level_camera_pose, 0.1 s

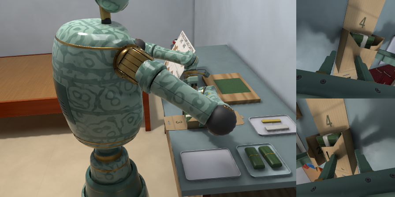R 196 723 1169, -4 84 54, 5 54 -84, 45. L 184 709 1314, 3 87 -49, 6 -49 -87, 47. Base. Camera 1575, -3 46 89, 100 6 0
R549681542496584554505554416045 L546677578503587451506451413047 B500500500

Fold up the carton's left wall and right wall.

R549682543497584554505554416042 L546678576504585447506447416047
